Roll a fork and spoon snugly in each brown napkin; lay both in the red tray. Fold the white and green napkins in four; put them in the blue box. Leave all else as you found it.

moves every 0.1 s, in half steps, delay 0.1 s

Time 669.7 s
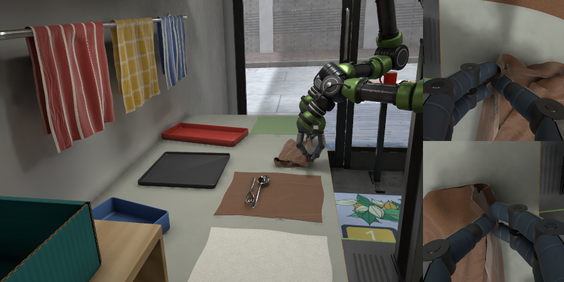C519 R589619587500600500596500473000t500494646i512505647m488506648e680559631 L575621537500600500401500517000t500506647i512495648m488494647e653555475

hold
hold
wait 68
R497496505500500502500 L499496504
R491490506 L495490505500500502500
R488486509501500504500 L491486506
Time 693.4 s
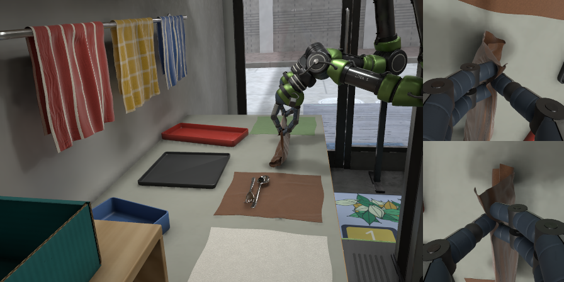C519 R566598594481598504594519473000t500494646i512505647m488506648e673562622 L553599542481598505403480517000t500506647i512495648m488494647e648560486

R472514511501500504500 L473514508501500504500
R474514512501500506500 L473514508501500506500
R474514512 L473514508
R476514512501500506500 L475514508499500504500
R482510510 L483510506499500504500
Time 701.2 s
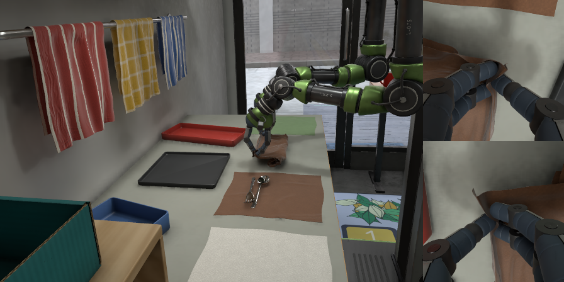C519 R544618599490599502596510473000t500494646i512505647m488506648e653565613 L532619547489599503402489517000t500506647i512495648m488494647e630565502

R497528507499500494500 L499526502496500493500
R497528505498500492500 L499526502496500493500
R497528505498500492500 L498526500498500492500
R499528504500500492500 L498524500498500492500
R499520504 L499518502
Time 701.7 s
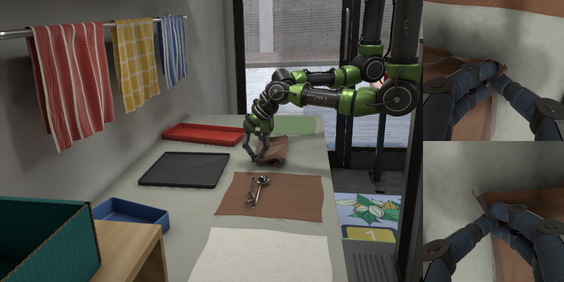C519 R544623600494600501596506473000t500494646i512505647m488506648e650565612 L531623547494600501402494518000t500506647i512495648m488494647e627565504

R501512504 L500510502
hold
hold
hold
R501508506 L502508501
R501510504t500516492m500487494 L500510502m500511495
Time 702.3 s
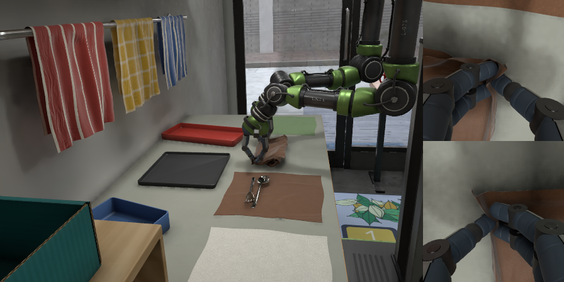C519 R543625600497600502596504473000t500494646i512505647m488506648e648565612 L531625547497600501402496517000t500506647i512495648m488494647e626565505

R499510504t500509495i500494496m500493496 L499510502t500491495i500507496m500505497
R497506505500500498500t500495498i500506498m500506498 L497506503t500506498i500494498m500494499
R495504505t500485499i500515499m500514499 L494504501500500498500t500514498i500484499m500486499
R493502506t500483500i500516500m500515500 L495502503t500517499i500483499m500485500
R493502506498500499500 L495502503499500496500t500514500i500487500
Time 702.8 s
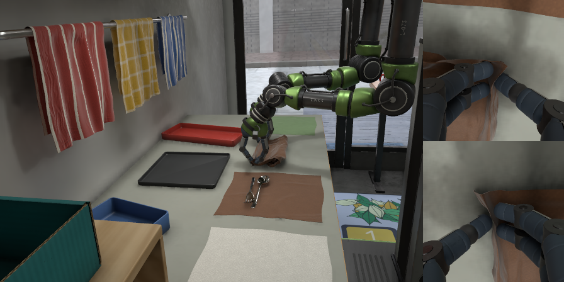C519 R542627600497600501596503473009t500486645i512512646m488513646e647565612 L530626547497600501402497517008t500513645i512488646m488487646e625565505

R495502503t500494500i500506500m500506500 L495502505t500507501m500495501
R495502503499500496500t500499500m500502500 L495500505i500499500m500499500
R495502503 L495500505500500498500t500500501
R493500506 L495500503t500499500
R495500505500500498500 L493502504500500498500
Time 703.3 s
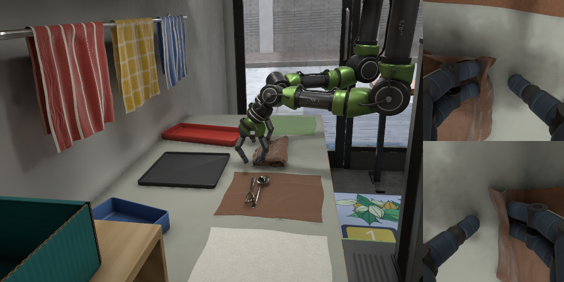C519 R541627600499600501596501473027t500478645i512521646m488521647e644565612 L528626548499600500402499518027t500523646i512479646m488479647e623565506

R493498506 L493500504
R491496506 L491496504
R492496508 L490494502
R494492510500502500500t500496500i500504501m500504500 L494490499498498500500t500504500i500496500m500496500
R511478514500508500500t500493500i500507501m500507500 L506478492498492500500t500507500i500493500m500493500
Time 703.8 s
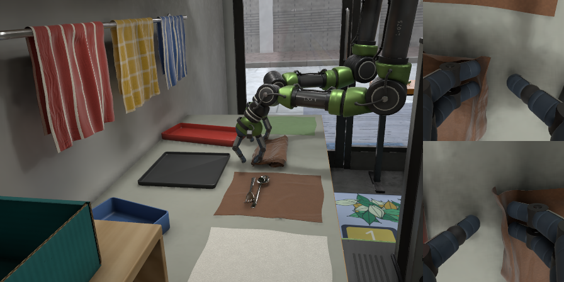C519 R539626601500600501596500473027t500478646i512521646m488521647e642565611 L526626548500600500402500518026t500522646i512479646m488479646e620565507

R529462520500516500500i500506500 L519462485500484500500
R547452524500520500500 L532452478500478500500
R551446525500524500500 L537446475500476500500
R553446524500524500500 L537446475500476500500
R551450525500522500500 L536448477500478498500
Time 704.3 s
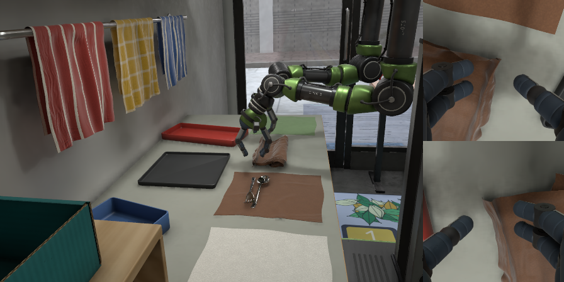C519 R545617605500600501592500461040t500471646i512528646m488528647e648565612 L530617544499600500400499505039t500529646i512472646m488472647e624565505

R535464518500516500500 L525464484500484498500
R521482511
R508494506500504498500
hold
L501500504498500500500
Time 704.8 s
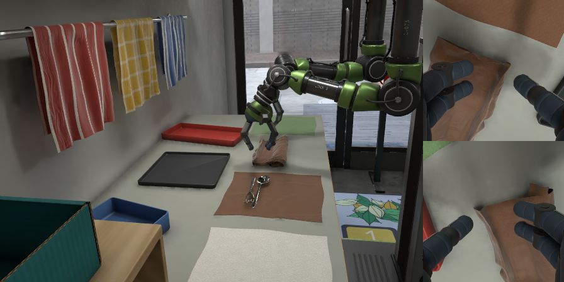C519 R551611608500600500588500453040t500471646i512528646m488528647e653565613 L534611541500600500400500496039t500529646i512472646m488472647e627565504

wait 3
L502502501
hold
R502502501
hold
hold
R504498501 L503496503
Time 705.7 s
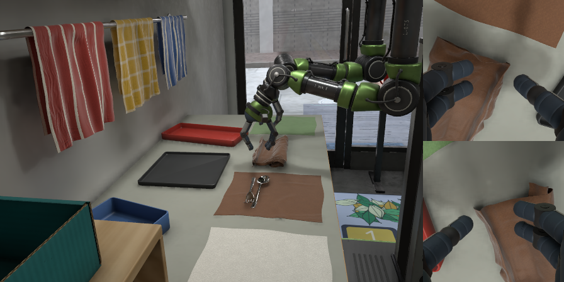C519 R551611608500600500588500453040t500471646i512528646m488528647e653565613 L534611541500600500400500496039t500529646i512472646m488472647e627565504

R502486501e489484498 L503484503e506484499
R502468501e489466498 L502466501e506466499
R503448503e489452498 L502448501e506450499
R503436503e487446499 L502436501e504446499
R503440503e487446499 L503440503e504446499
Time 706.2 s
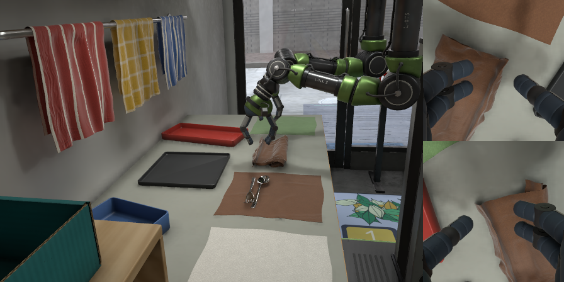C519 R551605607500600500588500453040t500471646i512528646m488528647e653561613 L534605541500600500400500496039t500529646i512472646m488472647e627561504

R500442502e487446499 L503442503e504446499
R500448502e487446499 L503448503e506446499
R500450502e489446498 L500448502e506446499
R503460503e489446498 L502458501e508446498
R503474503e491460498 L502474501e508460498
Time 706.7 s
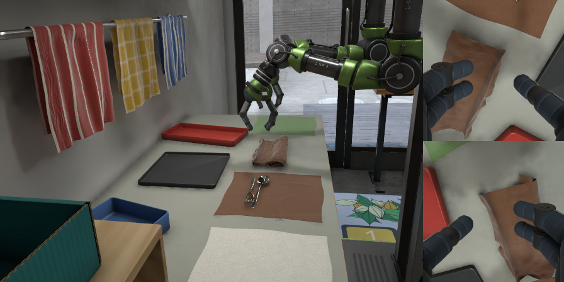C519 R551593607500600500588500453040t500471646i512528646m488528647e653550613 L534593541500600500400500496039t500529646i512472646m488472647e627550504

hold
hold
hold
hold
R503504505499514502500i500501500 L502504501502486501500i500499500m500499500
R506508507497528505500t500499500 L506506499505472503500t500501500
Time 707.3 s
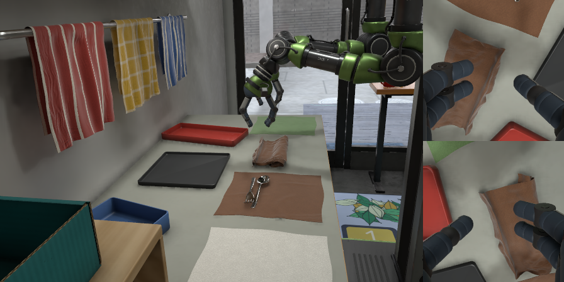C519 R551591607500600500588500453040t500471646i512528646m488528647e653545613 L534591541500600500400500496039t500529646i512472646m488472647e627545504

R508510506497538507500 L507510496505462505500
R510510508497542507500m500501500 L507510494505458505500i500499500m500499500
R510512508497544507500 L507512494505458505500
R508512508497544507500i500501500 L507512494505456503500t500501500
R508512508497544507500 L507512494505456503500
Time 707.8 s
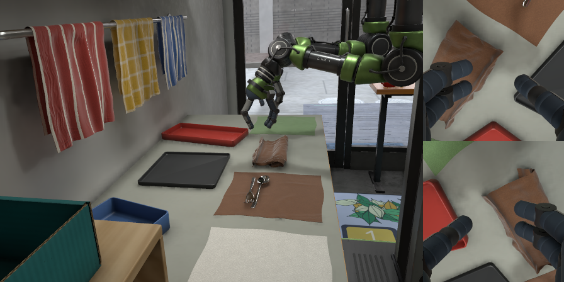C519 R552592608496600499574502433042t500470646i512529646m488529647e654545613 L534592540497600503404498472041t500530646i512471646m488471647e628545503

R506510509497544507500t500499500m500501500 L507510494505456505500i500499500m500499500
R508510508496544507500 L507510494505458505500
R508512508496544507500i500501500 L507510496505458505500t500501500
R510512508497544505500 L507512496505458503500
R508512508497544505500t500499500m500501500 L507512494505456503500i500499500m500499500
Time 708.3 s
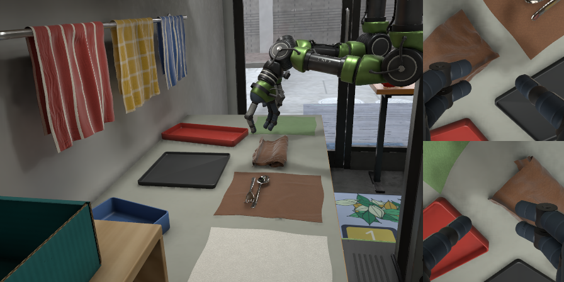C519 R553594609491600498549503413043t500469646i512529646m488530647e653545613 L535594538493600506417497444043t500531646i512470646m488470647e628545503

R508510508497544505500 L507512494505456503500
R508512508497544507500 L507512494505456505500
R508512508497544507500 L507510496505458505500
R508510508497544507500t500499500i500501500m500501500 L507510494505458505500t500501500i500499500m500499500
R508510506496544507500 L507510496505458505500
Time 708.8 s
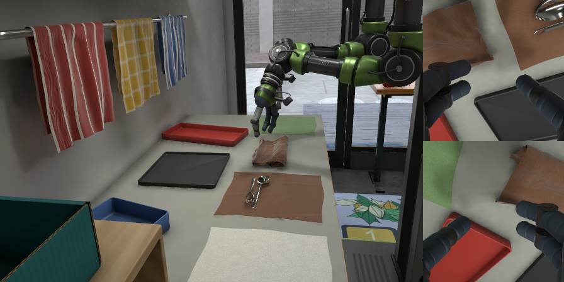C519 R555597611486599500519503402045t500469646i512530646m488530647e652545613 L536597537488599507439498421044t500531646i512470646m488470647e627545503

R510512506496544507500t500499500i500502500m500501500 L505512495505456503500i500499500m500499500
R510512506495544505500i500501500 L505512495505456503500t500501500
R508512508497544505500t500499500i500501500m500501500 L505510495505456503500t500501500i500499500m500499500
R508512508497544505500 L507512494505458505500
R510512506497544505500t500499500i500501500m500501500 L507512496505458505500t500501500i500499500m500499500
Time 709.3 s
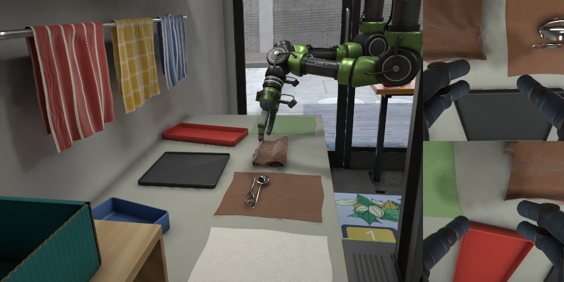C519 R556598612482598502490500400047t500468646i512531646m488531647e650545612 L537598535483598506463500407046t500532646i512469646m488469647e625545504

R509512502494544508500 L510512500507458503500
R510514498492544508500t500499500i500501500m500501500 L513514503511456502500t500501500i500499500m500499500
R511518495489544507500 L514516507513456501500
R511518493489544507500t500499500i500501500m500501500 L514518507513456501500t500501500i500499500m500499500
R510518491489544507500 L514516509513456501500
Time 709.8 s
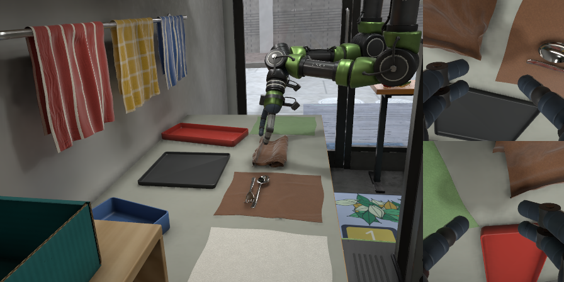C519 R557601612478597505457495410049t500467645i512532646m488532647e648545612 L538601535478597506497506400048t500533646i512468646m488468647e624545505

R510518491489542507500t500499500i500501500m500501500 L514516507513456501500t500501500i500499500m500499500
R510518491489542507500 L514518507513456501500
R510518491489542507500t500499500i500501500m500501500 L514518507513458501500t500501500i500499500m500499500
R512518491489544507500 L516518508513458501500
R512518491487544507500t500499500i500501500m500501500 L516516508513456501500t500501500i500499500m500499500
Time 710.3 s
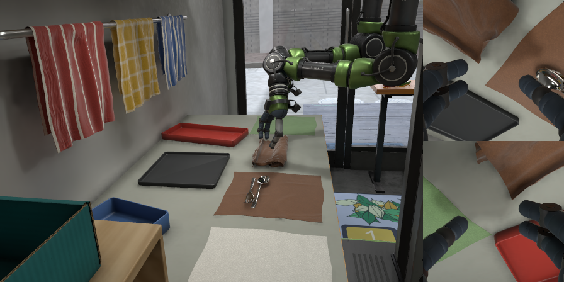C519 R559605609475597505432486428050t500466645i512533646m488533647e647545612 L541605536475597508528515405050t500534646i512467646m488467647e624545506

R513518493487544507500 L516518507513456501500m500499500
R511518493489544507500t500499500i500501500m500501500 L514518507513456501500t500501500i500499500
R510518491489544507500m500501500 L514518507513456501500m500499500
R510518491490542509500t500499500i500501500 L514516509513456501500t500501500i500499500m500499500
R510518491490542509500m500501500 L514516509513458501500
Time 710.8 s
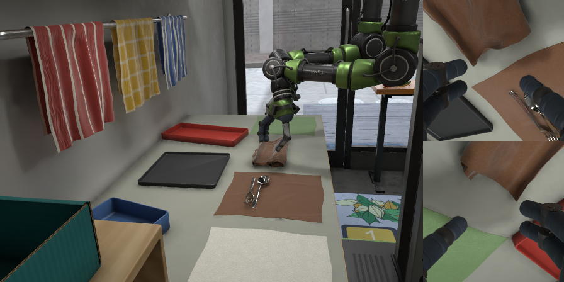C519 R561608607471596506414477455052t500465645i512534646m488534647e648545612 L543608537471595508555523420052t500535646i512466646m488466647e624545505

R510518491487542507500 L514516509513458501500
R508518492487542505500 L514518509512460499500
R508518492488540501500t500499500i500501500m500501500 L512518509512462497500t500501500i500499500m500499500
R506518492487536499500 L511520510511462495500
R506518490487536499500 L511520510511464493500
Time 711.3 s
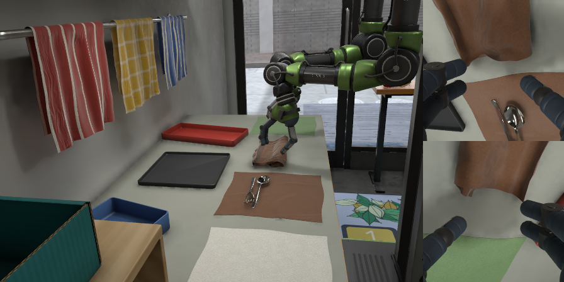C519 R562611605469595508406471484053t500464645i512534646m488534647e649545612 L546611538469595508576529442053t500536645i512466646m488466646e625545505

R506520492487536499500 L511518510510464491500
R506520492487536499500i500501500m500501500 L511518510510464491500t500501500i500499500m500499500
R506520492487536499500 L511518510509464494500
R506518492487534499500 L512518509509466494500
R505512495 L508512508507476496500
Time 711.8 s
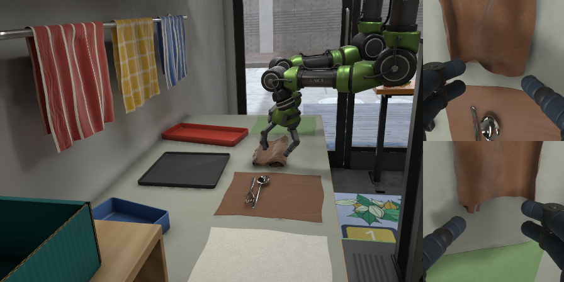C519 R563615603472596508405471512055t500464645i512535646m488535647e648545612 L548615540472596507590528466055t500537645i512465646m488465646e624545505

R503508497496512499500
hold
hold
R503502503
hold
R502506501498500499500 L502506501500500498500
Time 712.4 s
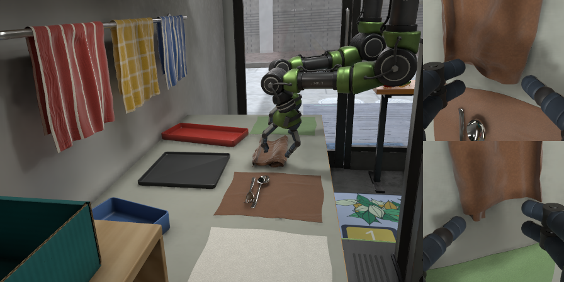C519 R564617602474596507406473523055t500464645i512535646m488535647e648545612 L549617541473596507593528477055t500537645i512465646m488464646e624545505

R501512498497500495500 L502512501498500492500
R503518493498500490500t500501500i500499500m500499500 L502518501497500488500t500499500
R502522489497500488500 L502522501497500486500
R502524489497500486500t500502500m500498500 L503524503497500486500i500501500m500501500
R502524489497500486500t500506499i500496500m500496499 L503524503497500486500
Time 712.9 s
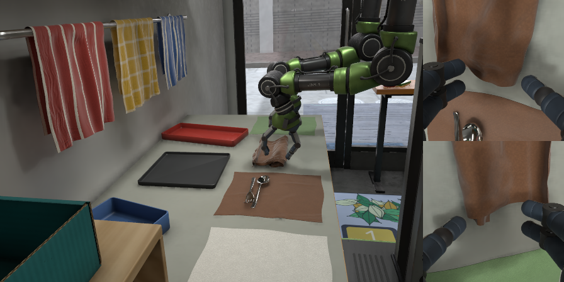C519 R564619601478597506405477523054t500464645i512535646m488535647e645545612 L549619541478597506595522477055t500537645i512465646m488464646e621545507

R502522491497500486500t500501500i500499500m500499500 L502522501497500488500
R501520496497500488500 L500520502495500489500
R502520500496500491500 L500518502496500491500
R500518502496500491500 L501518504498500490500
R500518502498500490500t500499500 L502518501498500490500
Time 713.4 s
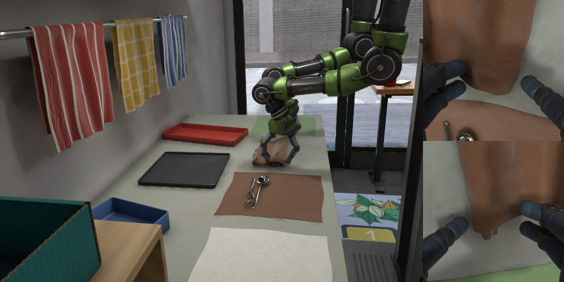C519 R564623599487599504404486523051t500466645i512534646m488534647e638544611 L549623541487599503596513476054t500536645i512465646m488465646e615544510

R500518502498500490500 L500518502498500490500
R500516502498500492500 L500514502498500492500
hold
hold
hold
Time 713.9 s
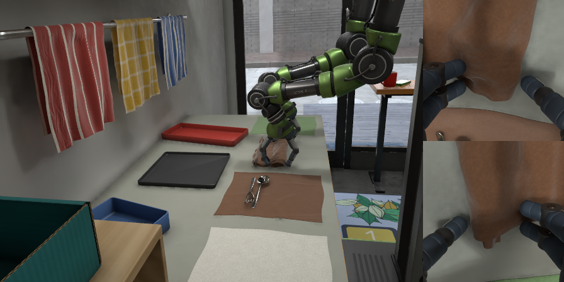C519 R564627599493600502403493524052t500465645i512534646m488534647e634543611 L549627541493600502597507476054t500536645i512465646m488465646e611544512

hold
hold
hold
Rt500505500i500495500m500495500 Lt500495500i500505500m500505500
hold
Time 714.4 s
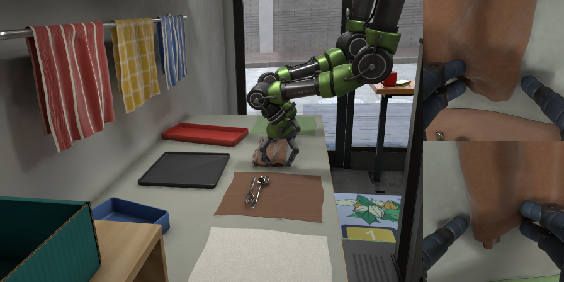C519 R564627599493600502403493524052t500465645i512534646m488534647e633543611 L549627541493600502597507476054t500536645i512465646m488465646e611544512

Rm500495500 Lt500495500m500505500
Rt500505500i500495500m500495500 Lt500495500i500505500m500505500
Rt500505500i500495500m500495500 Lt500495500i500505500m500505500
Rt500505500m500495500 Lt500495500m500505500
Rt500505500i500496500m500495500 Lt500495500i500505500m500505500
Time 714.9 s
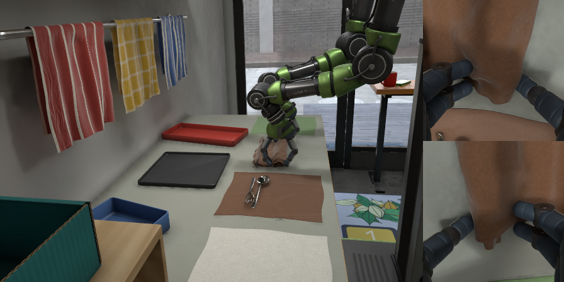C519 R564627599493600502403493524037t500473645i512526646m488526647e633543611 L549627541493600502597507476039t500528646i512472646m488473647e611544512

Rt500505500i500496500m500495500 Lt500495500i500504500m500505500
Rt500505500i500496500m500495500 Lt500495500i500504500m500505500
Rt500505500i500496500m500495500 Lt500495500i500504500m500505500
Rt500505500i500496500m500495500 Lt500495500i500504500m500505500
Rt500505500i500496500m500495500 Lt500495500i500504500m500505500
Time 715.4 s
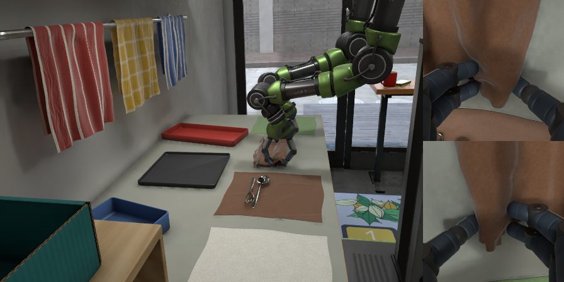C519 R564627599493600502403493524024t500480645i512521646m488519647e633543611 L549627541493600502597507476025t500521646i512478646m488479647e611544512

Rt500505500i500496500m500495500 Lt500495500i500504500m500505500
Rt500505500i500496500m500495500 Lt500495500i500504500m500505500
Rt500505500i500496500m500495500 Lt500495500i500504500m500505500
Rt500505500i500496500m500494500 Lt500495500i500504500m500505500
Rt500505500i500496500m500494500 Lt500495500i500505500m500505500
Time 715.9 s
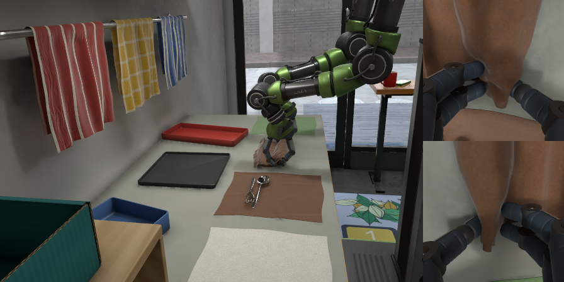C519 R564627599493600502403493524010t500487645i512516646m488513647e633543611 L549627541493600502597507476012t500514646i512483646m488486647e611544512

Rt500505500i500496500m500494500 Lt500495500i500505500m500505500
Rt500505500i500496500m500494500 Lt500495500i500505500m500505500
Rt500505500i500496500m500494499 Lt500495500i500505500m500505500
Rt500505500i500495500m500493499 Lt500495500i500505500m500505500
Rt500506499i500495500m500493499 Lt500494500i500505500m500505500
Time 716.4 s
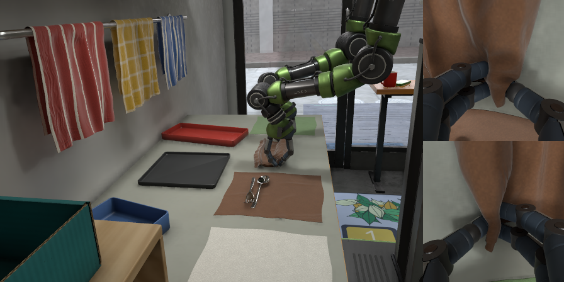C519 R564627599493600502403493524000t500492646i512511647m488507648e633543611 L549627541493600502597507476000t500508646i512489647m488493647e611544512

Rt500502499i500495500 Lt500494500i500506500m500506500
Ri500494499m500497498 Lt500496499i500507499m500507499
Ri500493499m500497498 Lt500498499i500508499
Ri500493499 Lt500498498i500509498m500505498
Ri500493499 Lt500493497i500505498m500506497
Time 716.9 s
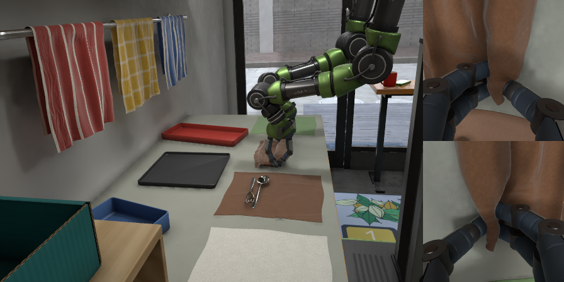C519 R564627599493600502403493524000t500491647i512507648m488506648e633543611 L549627541493600502597507476000t500508648i512492648m488495649e611544512

Rt500505498i500496498m500495498 Lt500488495i500506496m500508496
Rt500509496i500494497m500492497 Lt500485493i500509495m500510495
Rt500513494i500491495m500490495 Lt500485493i500510495m500512495
Rt500513494m500489495
hold
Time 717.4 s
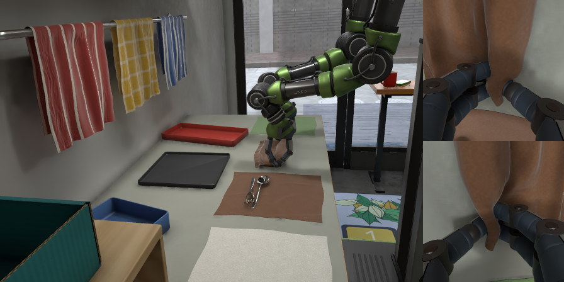C519 R564627599493600502403493524000t500492646i512506647m488505648e633543611 L549627541493600502597507476000t500507647i512492648m488495648e611544512

hold
L502502501
hold
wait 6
L502502501
hold
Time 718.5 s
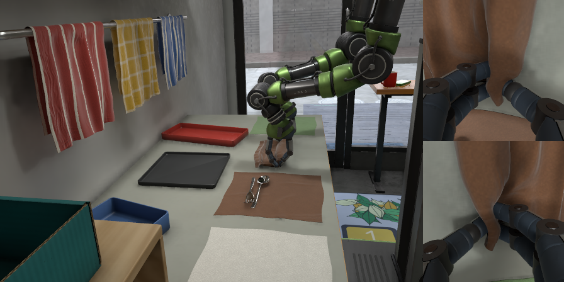C519 R564627599493600502403493524000t500492646i512506647m488505647e633543611 L549627541493600502597507476000t500507647i512492648m488495648e611544512

R502504501
hold
hold
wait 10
R501498504500500502500 L502498501500500502500
R501492504501500504500 L502494501501500504500
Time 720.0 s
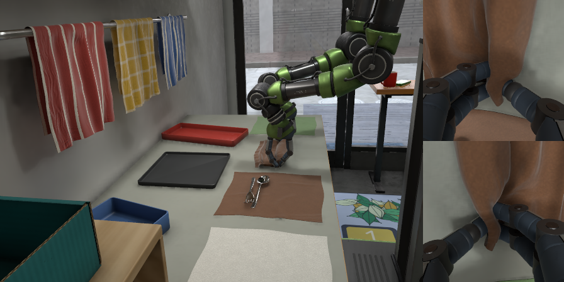C519 R564627598493600502403493524000t500492646i512506647m488505647e633543611 L549627541493600502597507476000t500507647i512492648m488495648e611544512

R503490503501500506500 L502490501502500508500
R503488503502500508500 L503488503502500508500
R503488503502500508500 L502488501502500508500
R503488503502500508500 L502488501502500508500
R501488504502500508500 L500486502500500508500
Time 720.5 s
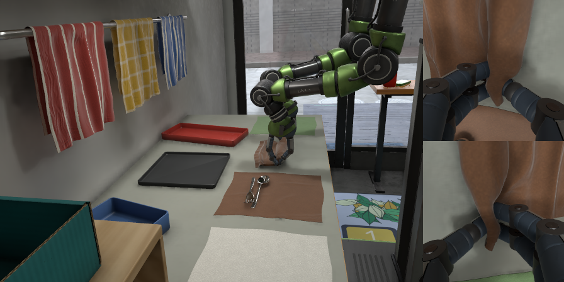C519 R564625599489599503403489523000t500492646i512506647m488505647e637544611 L549625541489599503597511476000t500507647i512492648m488495648e614544510

R500486502502500508500 L500486502500500508500
R502486501502500508500 L500484502502500508500
R502484501502500510500 L502484501502500510500
R500482502502500510500 L502482501502500510500
R500482502502500510500 L502482501502500510500
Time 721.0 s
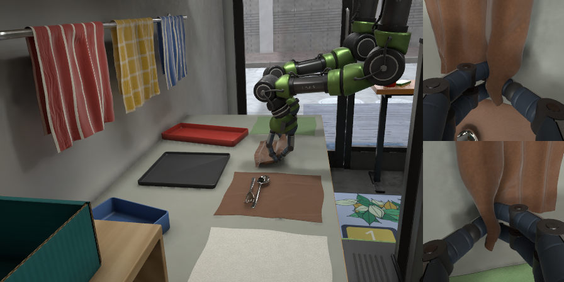C519 R564622599484599504404483523000t500492646i512506647m488505647e641544612 L549622541484599504596517477000t500507647i512492648m488495648e618544509

R501482504502500510500 L500480502502500510500
R501482504500500510500 L501480504502500510500
R501482504502500510500 L501480504502500510500
R500482502502500510500 L502482501502500510500
R500480502502500510500 L500482502502500510500
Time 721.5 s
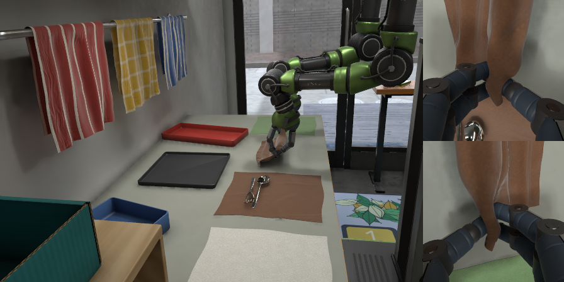C519 R564617599476597506406476523000t500492646i512506647m488505647e645545612 L549617541476597506594525477000t500507647i512492648m488495648e622545506

R500480502502500510500 L500482502502500510500
R500482502502500510500 L500482502502500510500
R500484502502500510500 L500482502502500510500
R501488504500500508500 L500486502502500508500
hold
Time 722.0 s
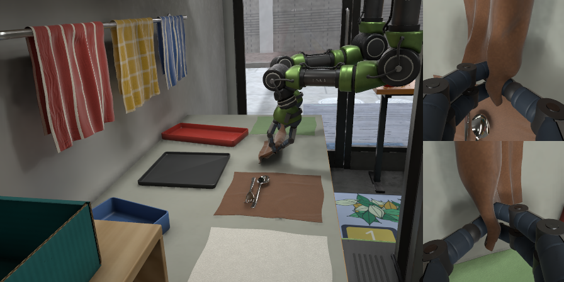C519 R563613599471595508407470523000t500492646i512506647m488505647e649545612 L548613541470595508592531477000t500507647i512492648m488495648e626545505

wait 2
R500502502
hold
R502498501500500502500 L503498503499500502500
R502492501502500508500 L505494503499500506500
R503488503503500512500 L504488501503500512500
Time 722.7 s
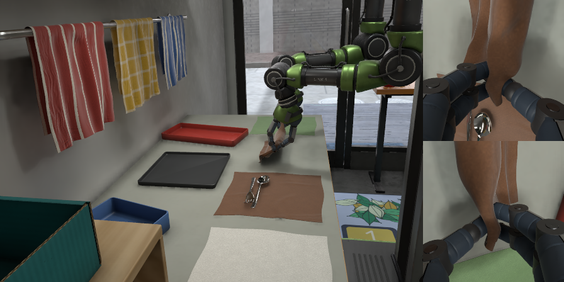C519 R563612599468595508408467523000t500492646i512506647m488505647e650545613 L548612541468594508592533478000t500507647i512492648m488495648e627545504

R503486503503500514500 L504486501503500514500
R502486501503500514500 L504484501503500514500
R504486501503500514500 L504484501503500514500
R502488501503500512500 L503486503503500512500
R503492503
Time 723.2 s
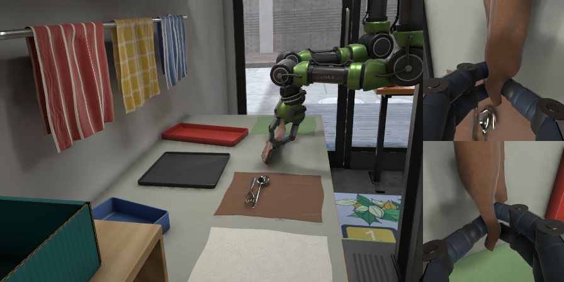C519 R563609599460591510411459522000t500492646i512506647m488505647e655545613 L548609541460591510589541478000t500507647i512492648m488495648e631544501

hold
L500500502
hold
hold
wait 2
B502497504
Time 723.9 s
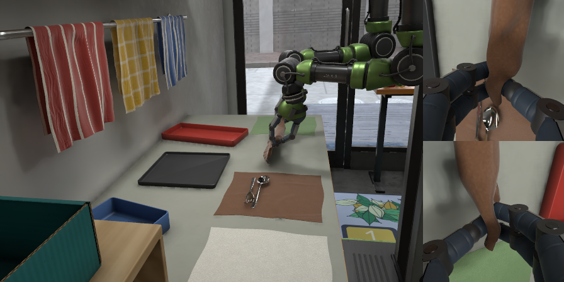C519 R563608599458590511413456521000t500492646i512506647m488505647e657544614 L548608541458590510587544478000t500507647i512492648m488495648e633544501

B506491515
B512482529
B519473542
B525466554
B529461563
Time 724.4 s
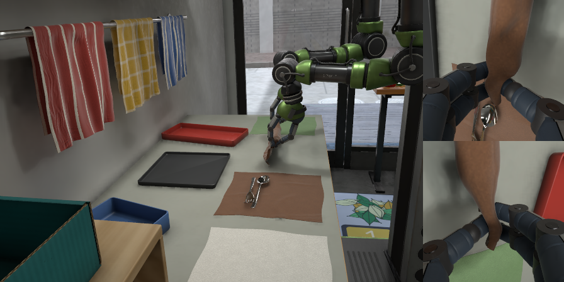C519 R556608600457590507411456514000t500492646i512506647m488505647e649544622 L546608540457590507589544486000t500507647i512492648m488495648e634544507

B531457569
B532456572
B532457572
B531458569
B528462561
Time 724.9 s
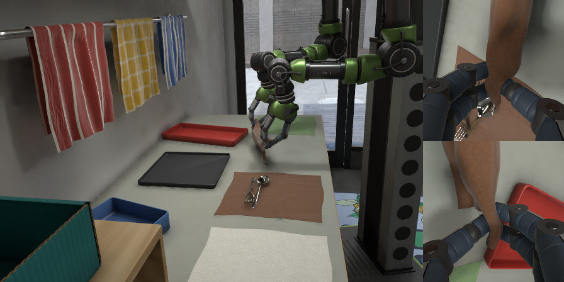C519 R535608598457590496410456491000t500492646i512506647m488505647e620544643 L541608538457590496590543509000t500507647i512492648m488495648e637544528

B523469551
B517477539
B511485525
B505494511
hold
